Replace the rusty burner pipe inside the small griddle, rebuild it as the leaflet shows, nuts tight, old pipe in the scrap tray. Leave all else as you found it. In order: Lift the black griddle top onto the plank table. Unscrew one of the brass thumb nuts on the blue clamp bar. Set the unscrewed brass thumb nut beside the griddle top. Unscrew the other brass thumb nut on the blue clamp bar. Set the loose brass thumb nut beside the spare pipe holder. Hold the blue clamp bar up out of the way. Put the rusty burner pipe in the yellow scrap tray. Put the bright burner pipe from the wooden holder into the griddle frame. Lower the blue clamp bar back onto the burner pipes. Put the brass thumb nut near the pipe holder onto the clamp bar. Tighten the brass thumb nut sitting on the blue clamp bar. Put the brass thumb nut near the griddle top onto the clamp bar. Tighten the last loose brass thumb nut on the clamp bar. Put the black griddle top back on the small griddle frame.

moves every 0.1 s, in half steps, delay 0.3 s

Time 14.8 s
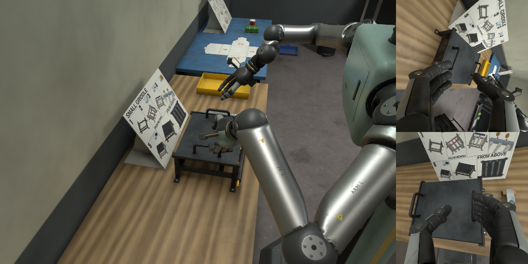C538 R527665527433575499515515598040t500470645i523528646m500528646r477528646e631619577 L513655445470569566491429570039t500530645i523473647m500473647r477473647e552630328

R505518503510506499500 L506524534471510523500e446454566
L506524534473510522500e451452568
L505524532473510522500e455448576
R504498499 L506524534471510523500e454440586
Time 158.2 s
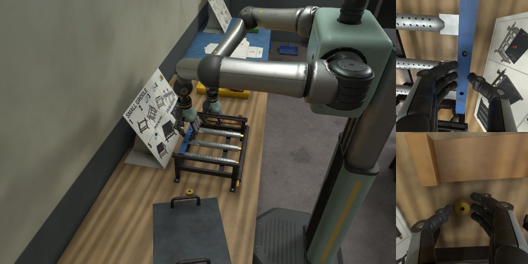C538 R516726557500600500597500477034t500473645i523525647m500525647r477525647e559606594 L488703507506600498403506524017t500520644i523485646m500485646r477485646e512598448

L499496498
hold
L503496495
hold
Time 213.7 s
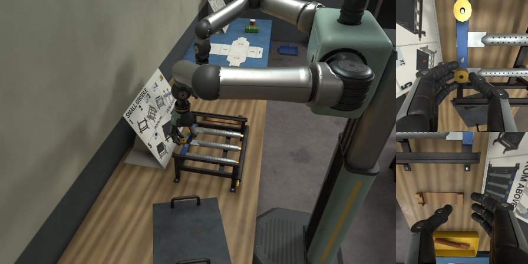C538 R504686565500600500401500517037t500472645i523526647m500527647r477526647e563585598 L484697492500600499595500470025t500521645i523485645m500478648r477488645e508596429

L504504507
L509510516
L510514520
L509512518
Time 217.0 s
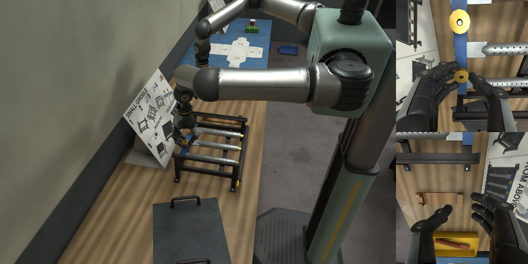C538 R504686565500600500401500517037t500472645i523526647m500527647r477526647e563585598 L485703496500600499590500456025t500521645i523485645m500479647r477488645e509599434

L501500496500610500500e503472516
L501500496499610498500m500510497
L501500496499610498500t500494498
L501500496500608500500t500496499i500499501m500509498r500499501e504490513
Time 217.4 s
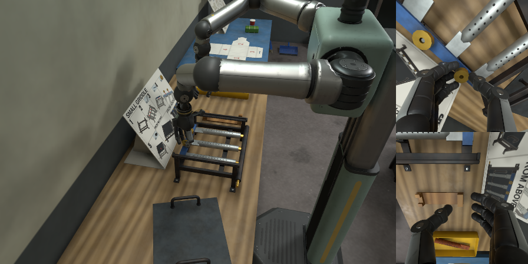C538 R504686565500600500401500517037t500472645i523526647m500527647r477526647e563585598 L485703496499600500530500405024t500520645i523486645m500479647r477488645e510592437

L501500498500610500500t500497499m500508498r500498501e502502508
L501500498500610500500i500498500e501510504
L501500498500610500500t500498499i500499500m500507498r500498500e498508501
L501500498500610500500i500499500e499502504
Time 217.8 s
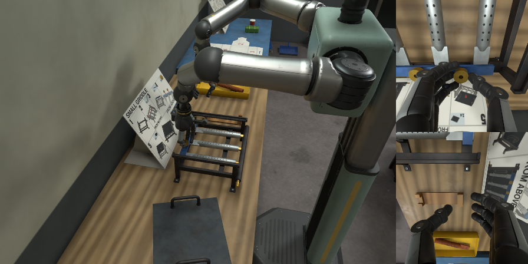C538 R504686565500600500401500517037t500472645i523526647m500527647r477526647e563585598 L485703496499600500450500414025t500520645i523485646m500478648r477488646e510589439

L501500498500610500500t500497499e503504510
L501500498500610500500t500494499i500501500m500510498r500501500e502506506
L501498498500610500500t500491497i500503499m500511497r500503499e502504506
L501498498500610500500t500490497m500512497r500504499e502506508
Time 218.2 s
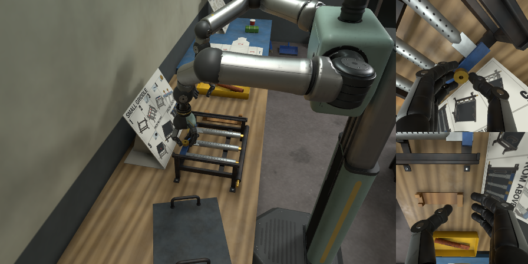C538 R504686565500600500401500517037t500472645i523526647m500527647r477526647e563584598 L485703496500600500405500469025t500521645i523484646m500478648r477486646e510589438

L502500499500610500500t500491497m500510497r500502499e499506504
L504500499500610500500t500493498i500499500m500509497e499506504
L503500497500610500500t500495499m500508498r500498501e502508506
L503500497499612498500t500496499i500498501
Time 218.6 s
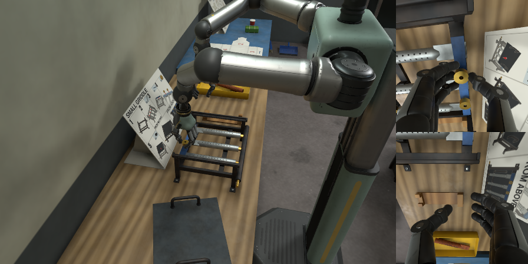C538 R504686565500600500401500517037t500472645i523526647m500527647r477526647e563585598 L485703497500600500413500549024t500520645i523487645m500478648r477489645e510589439

L505498496499610498500e500498506
L505498496500610500500t500496499m500507498e501506504
L503500495502610499500i500499500r500499500e500506500
L503500497502610499500t500496499m500506498r500498500e501504504
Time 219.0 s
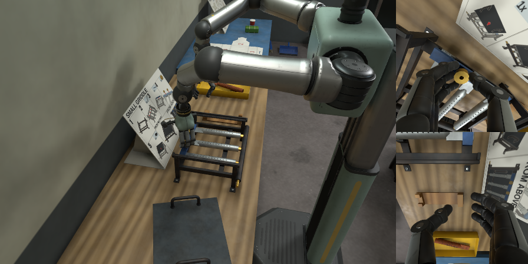C538 R504686565500600500401500517037t500472645i523526647m500527647r477526647e563585598 L485703497501600500479501598025t500521645i523485646m500479648r477488646e510589440

L503498497500610500500t500496499e502504508
L505498496500602500500
L503498495500566500500t500493498i500501500m500508498r500501500
Lt500491497i500502500m500509498r500502499
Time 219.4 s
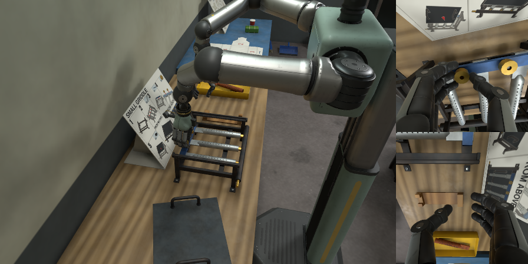C538 R504686565500600500401500517037t500472645i523526647m500527647r477526647e563585598 L485704497500600500557500582025t500522646i523484646m500479647r477486646e510589439

Lr500503499
hold
Lt500494498m500506498r500501500
Lt500498499m500502499r500499500
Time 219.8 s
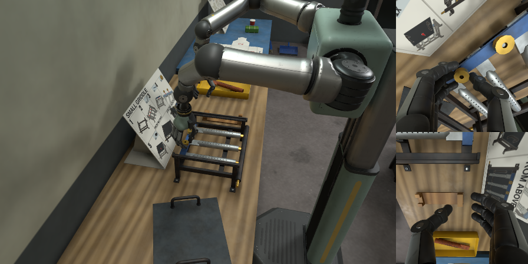C538 R504686565500600500401500517037t500472645i523526647m500527647r477526647e563585598 L485704497500600499584500554025t500521645i523486646m500479648r477488645e511587441

Lt500501500i500499500m500499500
L501500498i500498500r500498500
Lt500501500m500499500r500498500
Lt500501500i500498500m500499500r500497500
Lt500503500i500496500m500497500r500496500
Lt500505500i500493501m500496500r500492501
Li500493501m500498500r500492501
Lt500501499m500500499
Li500497500r500496500
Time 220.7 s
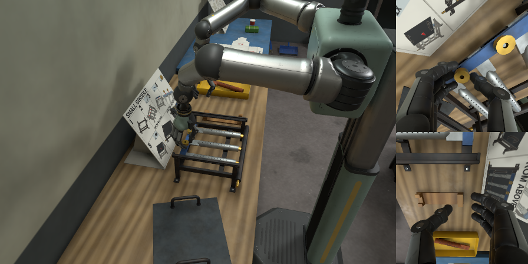C538 R504686565500600500401500517037t500472645i523526647m500527647r477526647e563585598 L485704496500600499584500554030t500524646i523483646m500477648r477485645e511587441

Lr500498500
R501498498500492500500 L503498497500494500500
R501498498500456500500 L501498498500454500500
R501498498500416500500e490482488 L501498498500412500500
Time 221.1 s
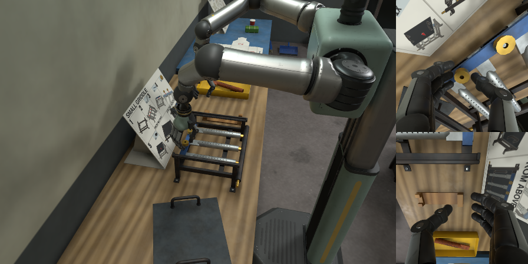C538 R504686565500600500401500517037t500472645i523526647m500527647r477526647e563585598 L485704497500600499584500554033t500527645i523476647m500475647r477476646e511587441

R501498498500396500500 L503498497500394500500
R503498497500392500500 L501498498501390502500
R503498497499394498500 L501500498501392502500
R503498497499392498500e489478484 L502498499500390500500
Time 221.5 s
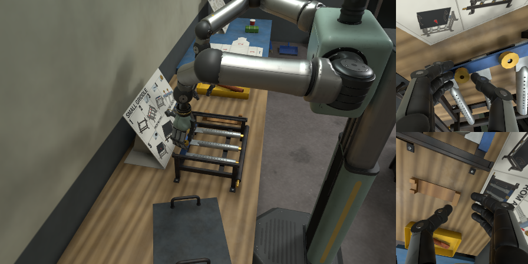C538 R504686565500600500407500464037t500472645i523526647m500527647r477526647e563582597 L485704497501600499544500590033t500526645i523476647m500475647r477476646e510591438

R502498499500392500500e493486490 L504498499500390500500
R502498499500392500500 L501498498500390500500
R501498498500394500500e494500493 L502500499500390500500
R501496498500392500500e495504497 L502498499500390500500e501522498
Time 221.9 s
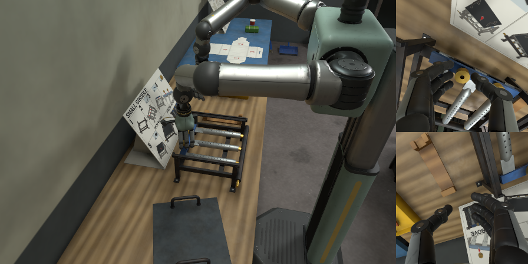C538 R504686565500600500453500412037t500472645i523526647m500527647r477526647e562579596 L485703497501600500473500596033t500526645i523476647m500475647r477476646e509597435

R504498499499394498500 L501498498501392502500e500512500
R501498498499392498500e497506497 L501498498499390502500e503502503
R501498498500392500500 L503498497500390500500e500502506
R504500499500394500500e498504499 L502498499500390500500e502502506
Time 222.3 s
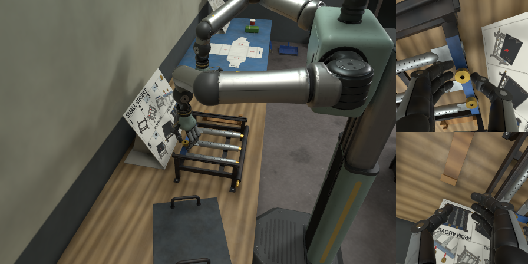C538 R504686565500600500541500409037t500472645i523526647m500527647r477526647e562577595 L485704496500600501407500536033t500526645i523476647m500475647r477476646e509603433

R501496498498394501500 L501498498500390500500e500500508
R502498499499400498500e498510499 L504498499500390500500e503504503
R501496498500436500500 L502498499500390500500e502502506
R503500497 L501500498500390500500e502506501
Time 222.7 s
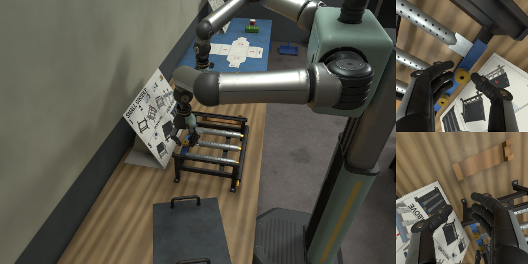C538 R504686565500600500590500457037t500472645i523526647m500527647r477526647e562578595 L485704496500600500407500464033t500526645i523476647m500475647r477476646e509603433

L501498498501388502500
L503498497500390500500e502516501
R501498498500500500500 L503498497500392500500e502506506
L502498499500392500500e501498510
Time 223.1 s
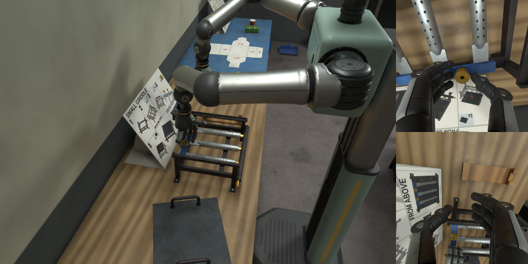C538 R504686565500600500600500494037t500472645i523526647m500527647r477526647e562579596 L485704497499600500474500403033t500526645i523476647m500475647r477476646e509605432

L504500499500388500500e502502506
L501498498501388502500e500500506
L501498498501390502500
L501498498500398500500
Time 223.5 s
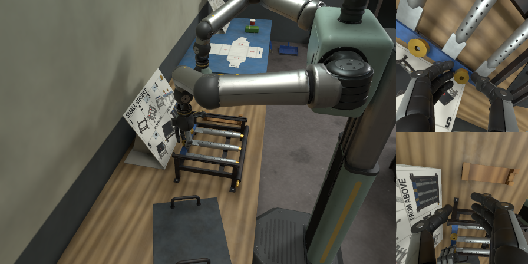C538 R504686565500600500600500494037t500472645i523526647m500527647r477526647e562578596 L485704497500600500553500415033t500526645i523476647m500475647r477476646e510605433

L503500497500436500500
L501498498500478500500
hold
hold
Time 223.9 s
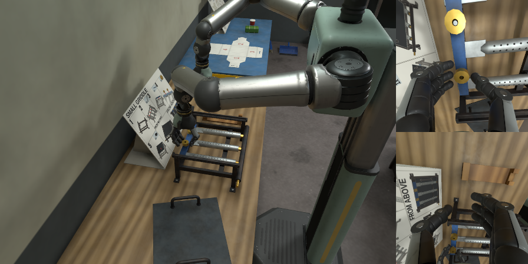C538 R504686565500600500600500494037t500472645i523526647m500527647r477526647e562578596 L485704496500600499595500468033t500526645i523476647m500475647r477476646e510608432

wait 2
Lt500497500i500503500m500504500r500503500
Lt500495500i500505500m500505500r500504500
Li500505500m500505500r500504500
Lt500495500i500505500m500501500r500504500
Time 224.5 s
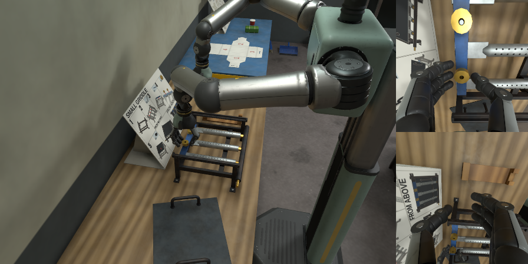C538 R504686565500600500600500494037t500472645i523526647m500527647r477526647e562578596 L485704496500600499595500470032t500526645i523476647m500476647r477477646e510608432

Lt500493498i500503499m500504498r500503499
Lt500477490i500511496m500514495r500511496
Lt500465480i500518493m500522492r500518493
Lt500466479i500516493m500523491
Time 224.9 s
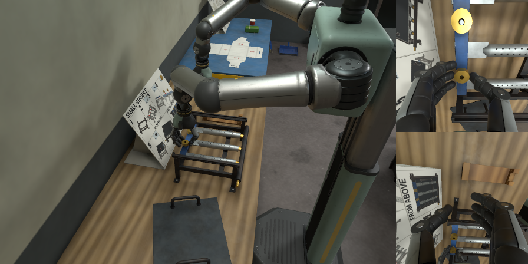C538 R504686565500600500600500494037t500472645i523526647m500527647r477526647e562578596 L485704496500600499595500470027t500522645i523482647m500478647r477481646e510608432

R504498499502496501500 L498496501502524501500t500469482i500510496m500526490
R506498498506486505500 L496496501502568501500t500475487i500502500m500524492r500502500e496478507
R506496498510478507500 L494496502500600500500t500480491i500497503m500522494r500497503e498456515
R508496500513472509500 L496496501500610500500t500483493i500495503m500520495r500495503e496450522
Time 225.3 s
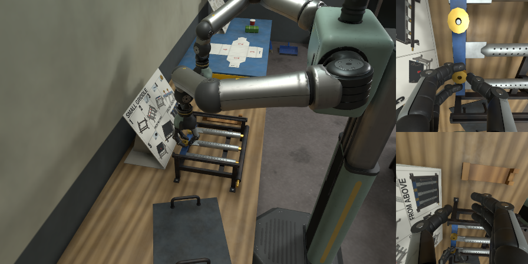C538 R504686565500600500600500494037t500472645i523526647m500527647r477526647e562578596 L486704496500600499595500468022t500516642i523498640m500476647r477497640e510609432

R510496499513470509500 L497496503500612500500t500486494i500494502m500518495r500494502
R512498499513470509500e506498507 L499496502499612498500t500488496i500494502m500516496r500494502
R512496499514468511500e508510512 L501496504499612498500t500491497i500495502m500514496r500495502
R514498498514468511500e508512512 L503498503502612499500i500496502m500516496r500496502
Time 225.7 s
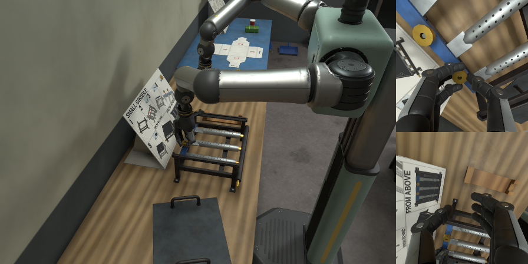C538 R506686565493599508599506515037t500472645i523526647m500527647r477526647e563576596 L486704496499600500540500409023t500517643i523495642m500476647r477494642e509599434

R514496498514470511500e510508512 L503498503502612499500t500491497i500497501m500515496
R512496497514470511500e510516514 L504498501500612500500t500491497
R512496499514468511500e510516512 L504498501500612500500t500491497i500498500m500513496r500498500
R512496499513468509500 L506498500499612498500t500492497e502490514
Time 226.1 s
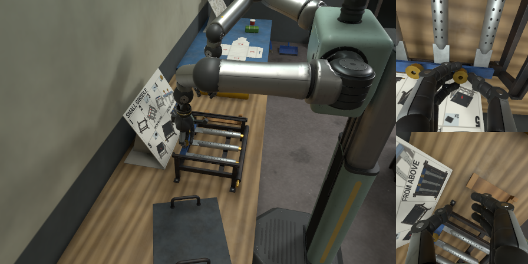C538 R507685565484598515593510536037t500472645i523526647m500527647r477526647e565577598 L485704496499600500469500405024t500519644i523490644m500477647r477489644e509594436

R512496499513470509500 L506500500499612498500m500512497e499506504
R512496497514470511500 L506500498500612500500t500489496e501510504
R514496498514468511500 L506498498500612500500t500485495i500502500m500513496r500502500e502506506
R513494496514468511500e521520521 L506500498499612498500t500484494i500503499m500514495r500503499e500502506
